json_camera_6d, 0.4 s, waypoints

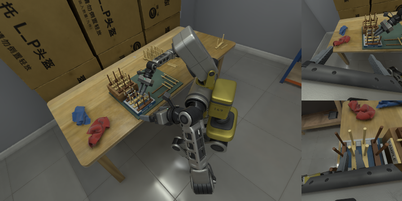R -72 -54 1123, -38 91 16, -77 -40 50, 20. L 8 57 713, -62 1 78, 75 -28 60, 110. Base. Camera 912, -13 -66 -74
{"right": {"position": [-0.072, -0.054, 1.123], "rotation": [-0.521, -0.062, -0.852, -0.767, -0.405, 0.498], "gripper": 0.020}, "left": {"position": [0.008, 0.057, 0.713], "rotation": [-0.219, -0.961, -0.169, 0.749, -0.277, 0.602], "gripper": 0.110}, "base": [0.000, 0.000, 0.000]}

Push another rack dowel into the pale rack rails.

{"right": {"position": [-0.039, -0.085, 1.139], "rotation": [-0.787, 0.067, -0.613, -0.531, -0.578, 0.619], "gripper": 0.020}, "left": {"position": [0.009, 0.058, 0.713], "rotation": [-0.219, -0.961, -0.169, 0.749, -0.277, 0.602], "gripper": 0.110}, "base": [0.000, 0.000, 0.000]}
